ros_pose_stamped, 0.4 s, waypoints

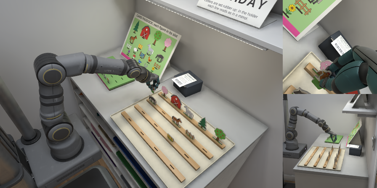R 527 -34 104, 9 -1 -100, 100 0 9, 0, tips 12 34 104, 17 46 105, 3 44 105. Base. Camera 37 -617 769, 43 59 -68, 80 -59 -1
pose: {position: {x: 0.5272, y: -0.0341, z: 0.1044}, orientation: {x: 0.708, y: 0.705, z: 0.028, w: 0.035}}
gripper: {position: 0.0000}
thumb: {thumb_x: 0.0123, thumb_y: 0.0344, thumb_z: 0.1043}
index: {index_x: 0.0168, index_y: 0.0455, index_z: 0.1051}
middle: {middle_x: 0.0033, middle_y: 0.0444, middle_z: 0.1054}
base: {forward: 0.0000, left: 0.0000, turn_left: 0.000}

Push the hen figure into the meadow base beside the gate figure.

pose: {position: {x: 0.5067, y: 0.1229, z: 0.0871}, orientation: {x: 0.708, y: 0.705, z: 0.028, w: 0.036}}
thumb: {thumb_x: 0.0127, thumb_y: 0.0474, thumb_z: 0.0994}
index: {index_x: 0.0170, index_y: 0.0379, index_z: 0.1019}
middle: {middle_x: 0.0037, middle_y: 0.0389, middle_z: 0.1028}
base: {forward: 0.0002, left: -0.0001, turn_left: 0.000}
